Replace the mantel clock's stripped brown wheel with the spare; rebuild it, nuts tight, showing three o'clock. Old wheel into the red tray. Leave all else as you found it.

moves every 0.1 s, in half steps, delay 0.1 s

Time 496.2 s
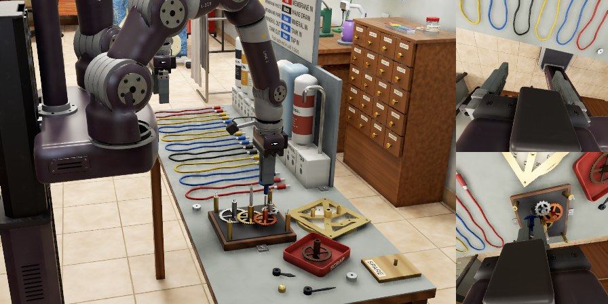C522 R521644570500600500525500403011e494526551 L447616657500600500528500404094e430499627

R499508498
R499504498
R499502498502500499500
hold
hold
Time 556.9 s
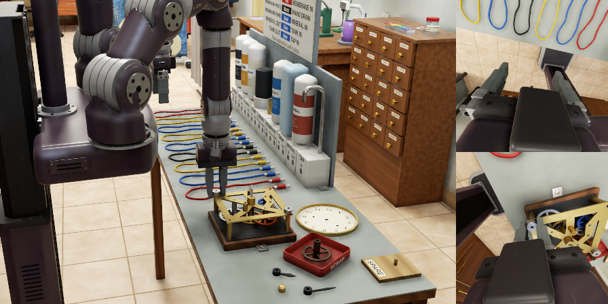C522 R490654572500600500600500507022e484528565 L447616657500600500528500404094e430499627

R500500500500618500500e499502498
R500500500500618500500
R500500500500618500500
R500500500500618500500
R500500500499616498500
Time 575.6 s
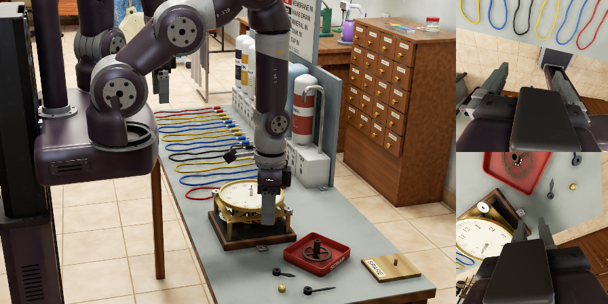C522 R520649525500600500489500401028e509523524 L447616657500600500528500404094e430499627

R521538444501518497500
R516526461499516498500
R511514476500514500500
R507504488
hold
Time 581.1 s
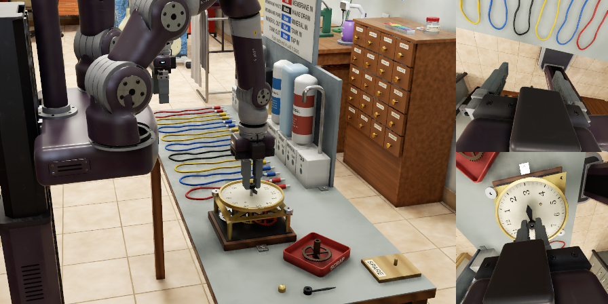C522 R511643561500600500403500474016e494519548 L447616657500600500528500404094e430498627

hold
hold
hold
R499508498
R499520498
R499522498
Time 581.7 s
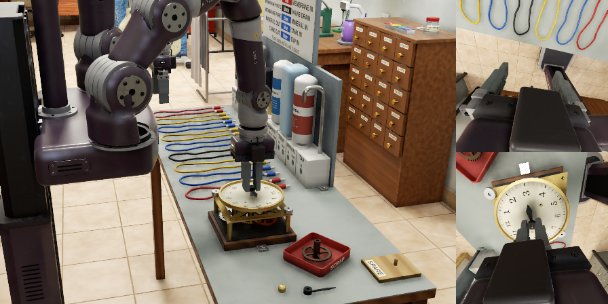C522 R511645561500600500403500474016e495521549 L447616657500600500528500404094e430498628

R497514499
R497506499
hold
hold
hold
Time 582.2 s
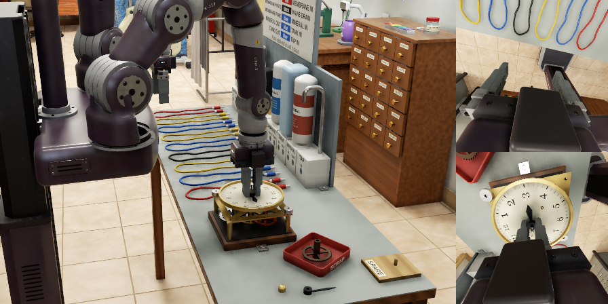C522 R511648561500600500403500474016e496524550 L447616657500600500528500404094e430498628

R499500498
R499500498500500500515
R499498498500500500512
hold
hold
R498496497
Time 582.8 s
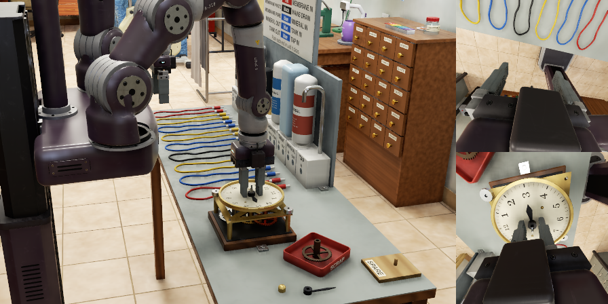C522 R511648561500600500403500474028e496524550 L447616657500600500528500404094e430498627

R498476497
R500454496
R505448485500494500500
R513456468500486500500
R524480437500472500500
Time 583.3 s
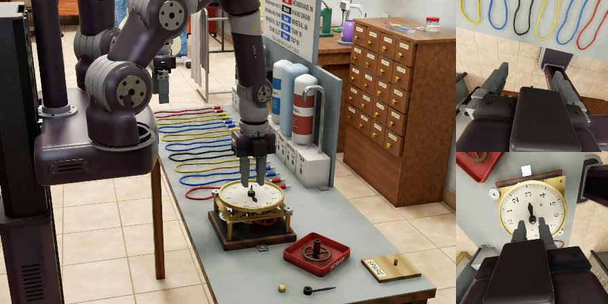C522 R512640559500600500404500471028e493518547 L447616657500600500528500404094e430498628

R535504413500460500500
R539522399498448501500
R541528397498442501500
R540534396500436500500
R539538399499432498500
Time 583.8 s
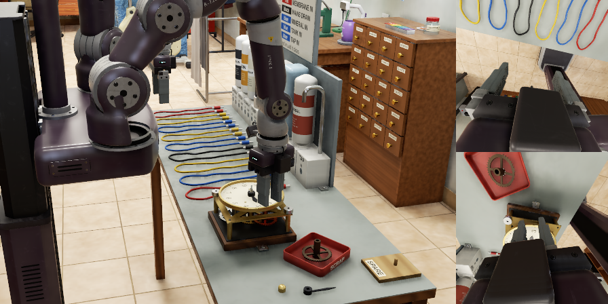C522 R522643536500600501425500434028e501518532 L447616657500600500528500404094e430498628

R539540399499430498500
R539538399499432498500
R541540397499432498500
R539540401499434498500
R534534412499436498500
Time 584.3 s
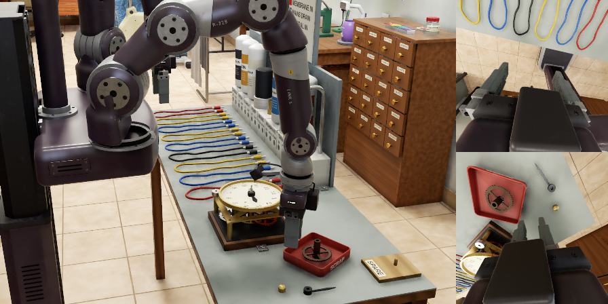C522 R532653510500600501477501403028e511528512 L447616657500600500528500404094e430498628

R528528425499440498500
R520520449497448499500
R513512468496456498500
R505504485498474497500
R500500496499490498500
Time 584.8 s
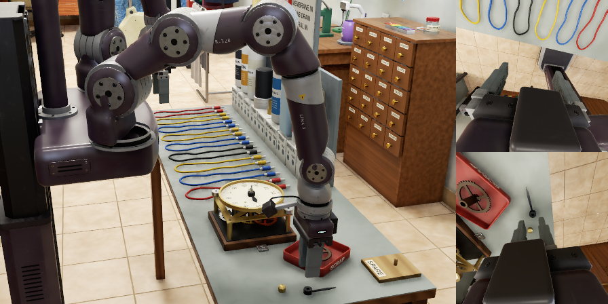C522 R538659495500600500523500403028e514537500 L447616656500600500528500404094e430498627

hold
hold
R500518500
R500538500
R498548501
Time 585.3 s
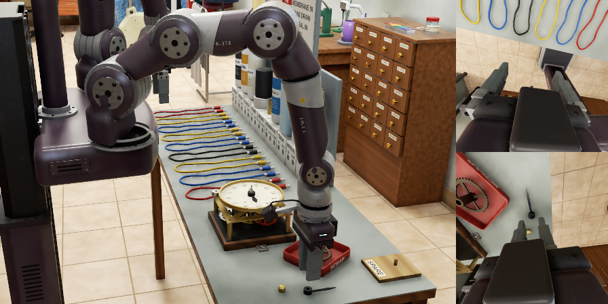C522 R539662495500600500525500403028e514538500 L447616656500600500528500404094e430498627

R497548499
R497538499
R497522499
R498510501
hold
